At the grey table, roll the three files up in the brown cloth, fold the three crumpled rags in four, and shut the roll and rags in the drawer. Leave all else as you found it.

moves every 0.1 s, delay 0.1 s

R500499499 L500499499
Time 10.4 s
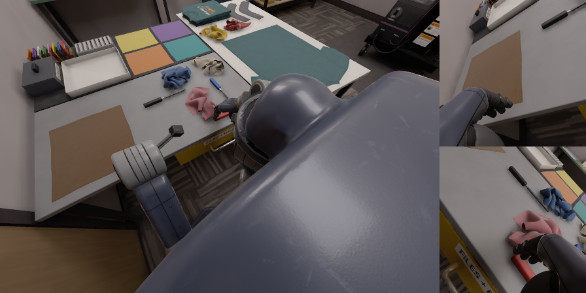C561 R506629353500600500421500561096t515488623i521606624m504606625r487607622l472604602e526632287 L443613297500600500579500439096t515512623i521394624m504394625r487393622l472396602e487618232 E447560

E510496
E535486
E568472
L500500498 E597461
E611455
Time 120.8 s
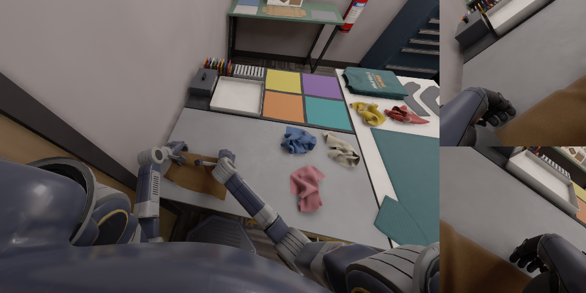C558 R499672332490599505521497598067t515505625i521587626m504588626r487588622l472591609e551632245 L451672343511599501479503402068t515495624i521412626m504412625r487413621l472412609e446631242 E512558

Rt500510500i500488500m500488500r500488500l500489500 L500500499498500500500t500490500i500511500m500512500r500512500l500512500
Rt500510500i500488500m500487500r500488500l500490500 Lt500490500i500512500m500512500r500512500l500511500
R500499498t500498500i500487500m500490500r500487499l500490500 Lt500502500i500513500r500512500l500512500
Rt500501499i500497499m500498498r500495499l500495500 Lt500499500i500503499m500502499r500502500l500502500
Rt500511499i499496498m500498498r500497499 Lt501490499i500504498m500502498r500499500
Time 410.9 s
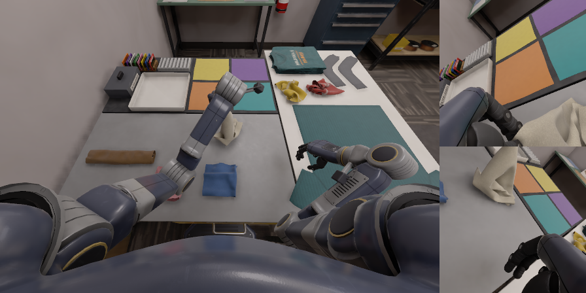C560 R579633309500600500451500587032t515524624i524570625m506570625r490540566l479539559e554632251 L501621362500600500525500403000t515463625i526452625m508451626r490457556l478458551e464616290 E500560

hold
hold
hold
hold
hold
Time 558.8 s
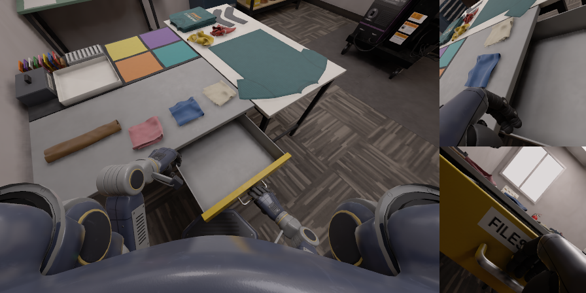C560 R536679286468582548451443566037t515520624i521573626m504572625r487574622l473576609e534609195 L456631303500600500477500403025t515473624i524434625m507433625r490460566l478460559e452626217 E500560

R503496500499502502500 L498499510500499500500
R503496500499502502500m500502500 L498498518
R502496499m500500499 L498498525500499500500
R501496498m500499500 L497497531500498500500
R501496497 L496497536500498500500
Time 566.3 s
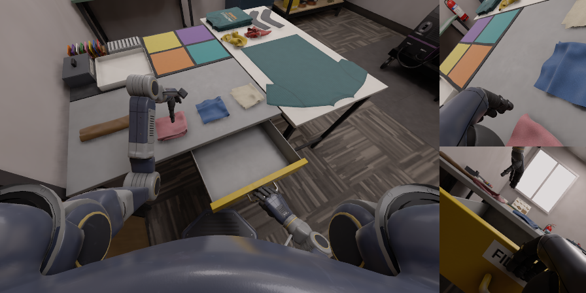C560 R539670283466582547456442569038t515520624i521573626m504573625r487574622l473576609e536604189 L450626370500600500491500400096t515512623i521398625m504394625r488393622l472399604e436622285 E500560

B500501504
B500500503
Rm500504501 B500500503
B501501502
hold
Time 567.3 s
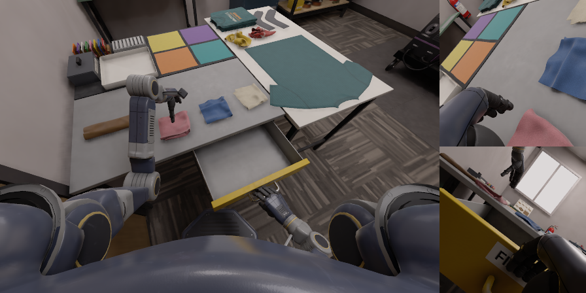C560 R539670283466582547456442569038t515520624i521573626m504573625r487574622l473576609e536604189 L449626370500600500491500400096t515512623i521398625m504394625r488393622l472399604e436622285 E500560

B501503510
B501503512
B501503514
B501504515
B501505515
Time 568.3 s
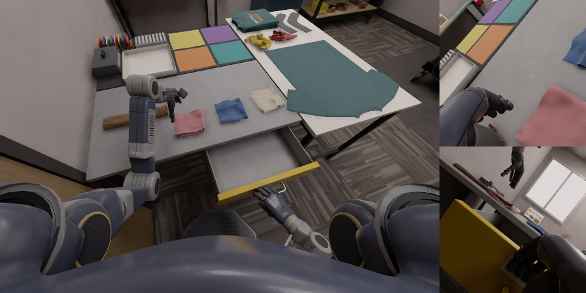C560 R539670283466582547456442569038t515520624i521573626m504574626r487573622l473576609e536604189 L450626370500600500491500400096t515512623i521398625m504394625r488393622l472399604e436622285 E500560

B501503512
B501502510
B500502507
B500502505
Rm500501500r501502501
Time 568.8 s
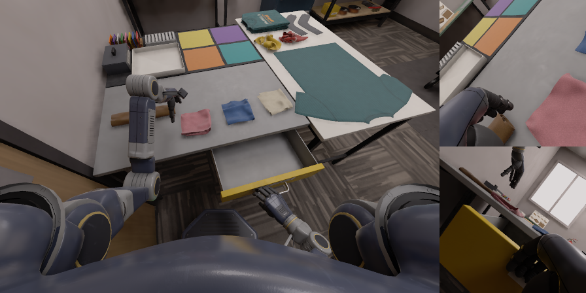C560 R539670283466582547456442569038t515520624i521573626m503574625r487573621l473576609e536604189 L450626370500600500491500400096t515512623i521398625m504394625r488393622l472399604e436622285 E500560

B500500501
Rm501501500 B500500503
Rr500502501 B501501506
B501502508
Rm500500501r499503500 B501503510
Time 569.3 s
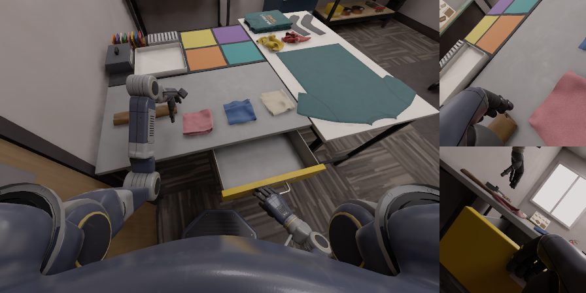C560 R539670283466582547456442569038t515520624i521573626m504574625r488573622l473576609e535604189 L449626370500600500491500400096t515512623i521398625m504394625r488393622l472399604e436622285 E500560

B501504512
B501504514
Rm500499499 B501504515
B501504516
Rr500504501 B501504516
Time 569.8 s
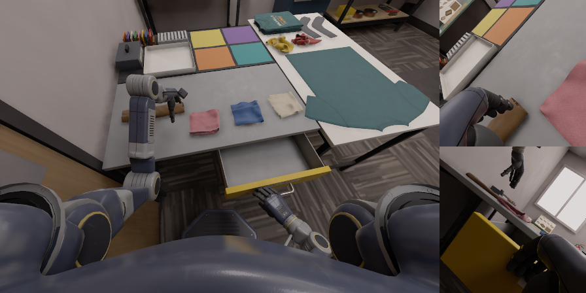C560 R539670283466582547456442569038t515520624i521573626m504574626r488573621l473576609e536604189 L450626370500600500491500400096t515512623i521398625m504394625r488393622l472399604e436622285 E500560

B501504516
B502504516
B502504515
B501504513
Rr499503500 B500504512
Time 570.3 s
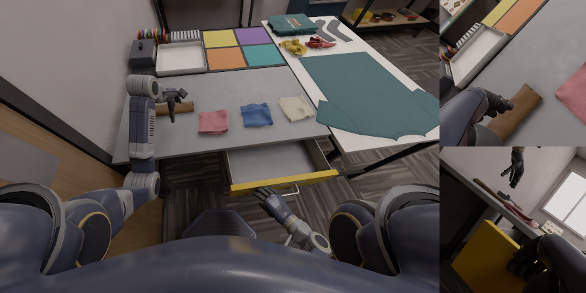C560 R539670283466582547456442569038t515520624i521573626m504573625r488574622l473576609e536604189 L450626370500600500491500400096t515512623i521398625m504394625r488393622l472399604e436622285 E500560

B501503510
B501502507
B500501505
hold
Rr500503500 B500500501
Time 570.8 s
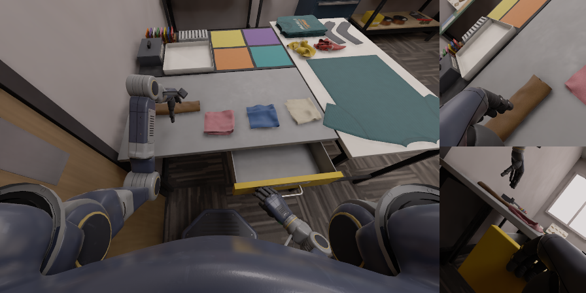C560 R539670283466582547456442569038t515520624i521573626m504573625r487574622l473576609e536604189 L450626370500600500491500400096t515512623i521398625m504394625r488393622l472399604e436622285 E500560

B500501503
B501501506
Rr500503500 B501502508
B501503510
B501504512
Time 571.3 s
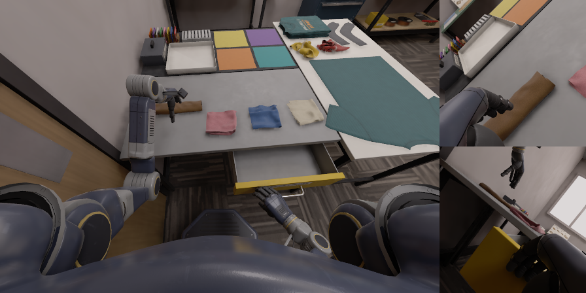C560 R539670283466582547456442569038t515520624i521573626m504573625r487574621l473576609e536604189 L450626370500600500491500400096t515512623i521398625m504394625r488393622l472399604e436622285 E500560

B501504514
B501504515
B501504516
B501504516
B501504516
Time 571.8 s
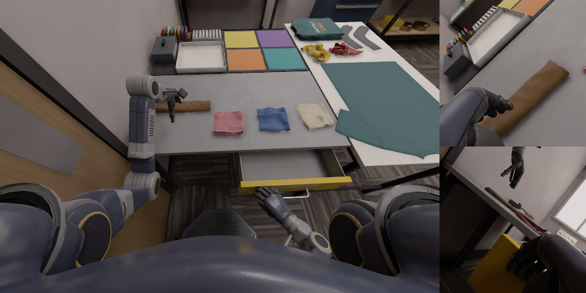C560 R539670283466582547456442569038t515520624i521573626m504573625r488573621l473576609e536604189 L450626370500600500491500400096t515512623i521398625m504394625r488393622l472399604e436622285 E500560

Rr500503501 B502504516
B502504515
B501504514
B500504512
Rr500501500 B501503510
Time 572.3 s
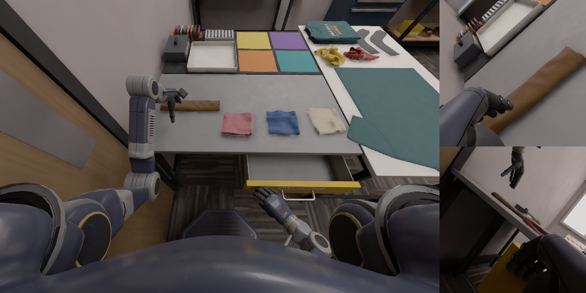C560 R539670283466582547456442569038t515520624i521573626m504573625r488575622l473575609e536604189 L450626370500600500491500400096t515512623i521398625m504394625r488393622l472399604e436622284 E500560

Rl499500500 B501502508
B500501506
Rl499501500 B500501503
Rr499500500 B500501502
B501501505
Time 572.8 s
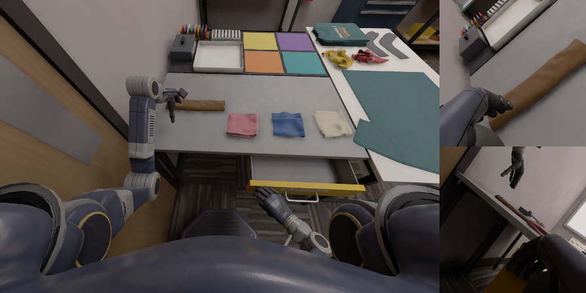C560 R539670283466582547456442569038t515520624i521573626m504573625r488575622l472574609e536604189 L450626370500600500491500400096t515512623i521398625m504394625r488393622l472399604e436622285 E500560

Rl500502500 B501502509
B501503512
Rl499503500 B501503512
B501503510
Rr501500500 B500502506
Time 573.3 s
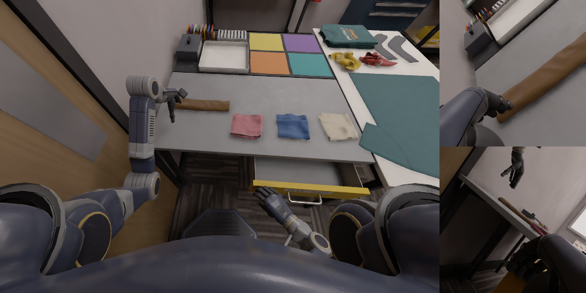C560 R539670283466582547456442569038t515520624i521573626m504573625r487574622l473575609e536604189 L450626370500600500491500400096t515512623i521398625m504394625r488393622l472399604e436622285 E500560

hold
hold
Rr500499500l499503500
hold
hold
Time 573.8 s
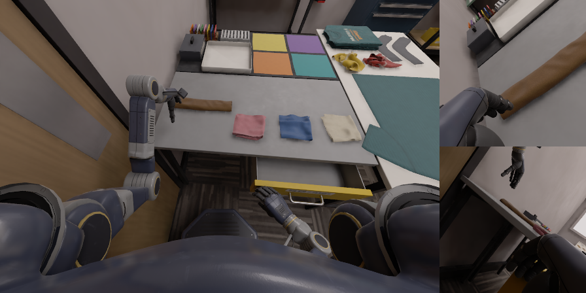C560 R539670283466582546456442569038t515520624i521573626m504573625r488573622l473575609e536604189 L450626370500600500491500400096t515512623i521398625m504394625r488393622l472399604e436622285 E500560

R500499498t500503500i500497500m500497500r500497500l499499500
R501497496t500504500m500499500l499498500
R502496493t500510498i499494499m500498499l500497500
R503494490t501516496i499491498m500496499
R504491490499499499500t500498500i500501500m500499500
R504489492499497498500
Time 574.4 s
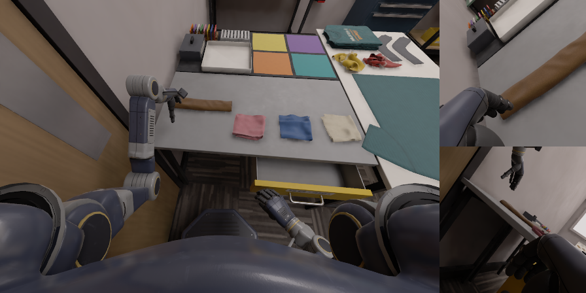C560 R540667280466582546456443569019t516533622i521565624m504569624r488571622l473573609e535602187 L450626370500600500491500400096t515512623i521398625m504394625r488393622l472399604e436622285 E500560

R505487496497494497500t499491502
R506484501496492495500
R506482504495491494500
R506481506494489493500
R506481507494488493500
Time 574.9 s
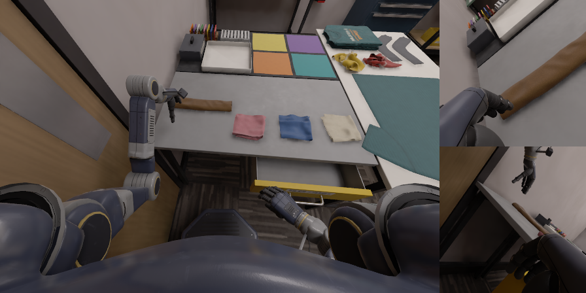C560 R543659279468588535441452566031t515524624i521570625m504570625r488571622l473573609e542600185 L450626370500600500491500400096t515512623i521398625m504394625r488393622l472399604e436622285 E500560

R507481507495489493500
R507482508495489493500
R507484509495489493500e533514515
R507488512496488493500
R508493515496487493500
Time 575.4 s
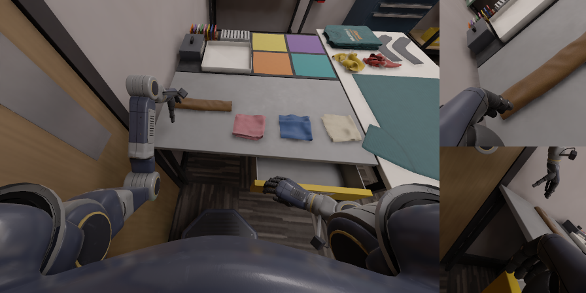C560 R547650284475595519422468554031t515524624i521570625m504570625r488571622l473573609e558605189 L450626370500600500491500400096t515512623i521398625m504394625r488393622l472399604e436622285 E500560

R510497518497488493500
R510499520497488492500
R510500521497487492500
R510501521498488493500
R509501520498488493500
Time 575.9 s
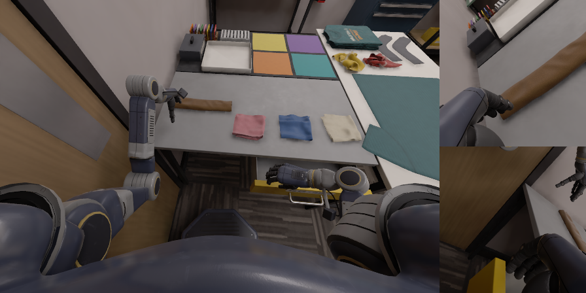C560 R553649294485599508408483535031t515524624i521570625m504570625r488571622l473573609e573619209 L450626370500600500491500400096t515512623i521398625m504394625r488393622l472399604e436622284 E500560

R509501520498487492500
R508501519498488492500e530499536
R508502518498489493500e538489530
R507505515499491495500e530489525
R504508511500493496500e516494518
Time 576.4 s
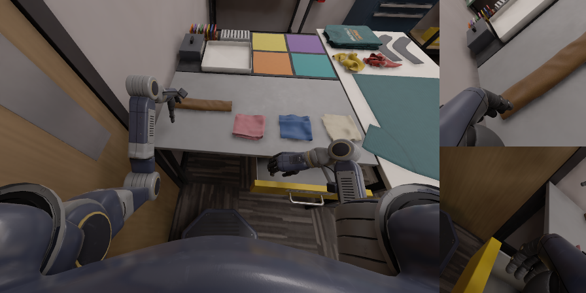C560 R559650304497600501401497514031t515524624i521570625m504570625r488571622l473573609e586621230 L450626370500600500491500400096t515512623i521398625m504394625r488393622l472399604e436622284 E500560

R502513506500496497500
R501516502
R500518500
R500518499
R499518499
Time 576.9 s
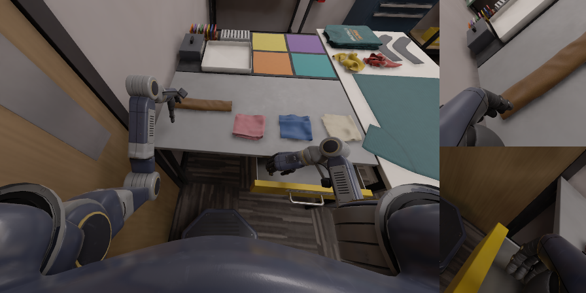C560 R560659307500600500400500509031t515524624i521570625m504570625r488571622l473573609e590620234 L450626370500600500491500400096t515512623i521398625m504394625r488393622l472399604e436622284 E500560

R499518499
R500516499
R500513499
R499509499
R500506499
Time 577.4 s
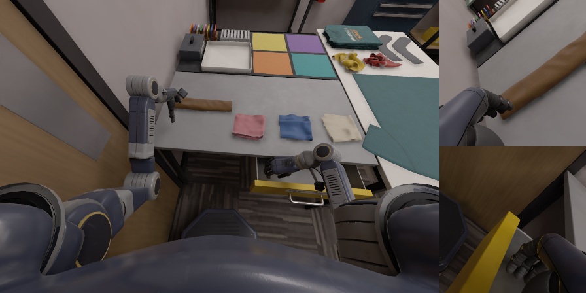C560 R560668307500600500400500509031t515524624i521570625m504570625r488571622l473573609e587621233 L450626370500600500491500400096t515512623i521398625m504394625r488393622l472399604e436622284 E500560

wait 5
R499499499
hold
hold
hold
R499500498
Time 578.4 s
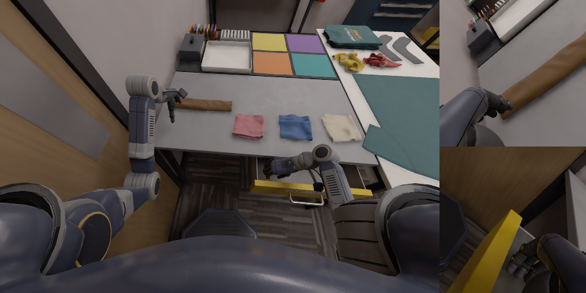C560 R560669307500600500400500509031t515524624i521570625m504570625r488571622l473573609e587622233 L450626370500600500491500400096t515512623i521398625m504394625r488393622l472399604e436622284 E500560

R499500497
R499499495
R499499493
R499499492
R499500491
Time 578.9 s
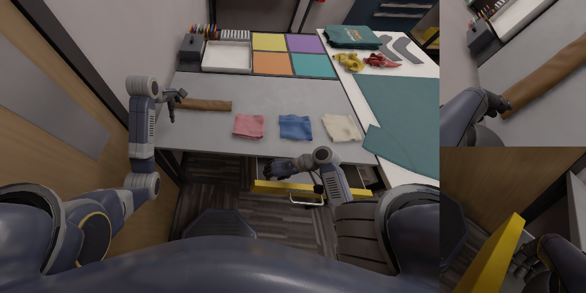C560 R559669305500600500400500509031t515524624i521570625m504570625r488571622l473573609e586622231 L450626370500600500491500400096t515512623i521398625m504394625r488393622l472399604e436622284 E500560

R499500489
R499499488
R499500485
R499500483
R498499482i501499500
